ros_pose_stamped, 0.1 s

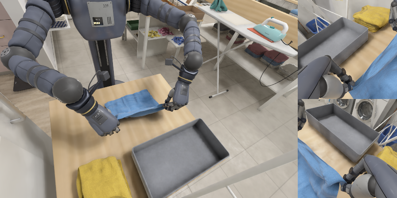R 660 -113 897, -27 27 -93, 91 37 -16, 0, tips 14 39 125, 22 49 125, 5 53 127, -12 47 122, -27 49 109. L 659 124 897, -27 -27 -93, -92 36 16, 0, tips 13 -43 124, 22 -47 125, 8 -51 126, -13 -47 122, -27 -48 109. Base. Camera 929 -160 1389, -52 36 -77, 44 89 12
right_pose: {position: {x: 0.6597, y: -0.1125, z: 0.8972}, orientation: {x: -0.561, y: -0.805, z: -0.032, w: 0.191}}
right_gripper: {position: 0.0000}
right_thumb: {thumb_x: 0.0138, thumb_y: 0.0387, thumb_z: 0.1250}
right_index: {index_x: 0.0215, index_y: 0.0486, index_z: 0.1251}
right_middle: {middle_x: 0.0054, middle_y: 0.0528, middle_z: 0.1268}
right_ring: {ring_x: -0.0124, ring_y: 0.0467, ring_z: 0.1217}
right_little: {little_x: -0.0273, little_y: 0.0492, little_z: 0.1094}
left_pose: {position: {x: 0.6588, y: 0.1241, z: 0.8971}, orientation: {x: 0.566, y: -0.801, z: 0.032, w: 0.190}}
left_gripper: {position: 0.0000}
left_thumb: {thumb_x: 0.0131, thumb_y: -0.0433, thumb_z: 0.1242}
left_index: {index_x: 0.0218, index_y: -0.0470, index_z: 0.1246}
left_middle: {middle_x: 0.0082, middle_y: -0.0513, middle_z: 0.1261}
left_ring: {ring_x: -0.0126, ring_y: -0.0468, ring_z: 0.1220}
left_little: {little_x: -0.0272, little_y: -0.0485, little_z: 0.1093}
base: {forward: 0.0000, left: 0.0000, turn_left: 0.000}

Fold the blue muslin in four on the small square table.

right_pose: {position: {x: 0.6598, y: -0.1129, z: 0.8979}, orientation: {x: -0.561, y: -0.805, z: -0.033, w: 0.190}}
right_thumb: {thumb_x: 0.0207, thumb_y: 0.0821, thumb_z: 0.0998}
right_index: {index_x: 0.0177, index_y: 0.0250, index_z: 0.1127}
right_middle: {middle_x: 0.0050, middle_y: 0.0373, middle_z: 0.1183}
right_ring: {ring_x: -0.0124, ring_y: 0.0474, ring_z: 0.1217}
right_little: {little_x: -0.0280, little_y: 0.0490, little_z: 0.1093}
left_pose: {position: {x: 0.6586, y: 0.1241, z: 0.8973}, orientation: {x: 0.567, y: -0.801, z: 0.032, w: 0.189}}
left_thumb: {thumb_x: 0.0209, thumb_y: -0.0836, thumb_z: 0.0998}
left_index: {index_x: 0.0175, index_y: -0.0250, index_z: 0.1121}
left_middle: {middle_x: 0.0048, middle_y: -0.0379, middle_z: 0.1188}
left_ring: {ring_x: -0.0126, ring_y: -0.0467, ring_z: 0.1220}
left_little: {little_x: -0.0271, little_y: -0.0492, little_z: 0.1093}
base: {forward: 0.0002, left: 0.0000, turn_left: 0.000}
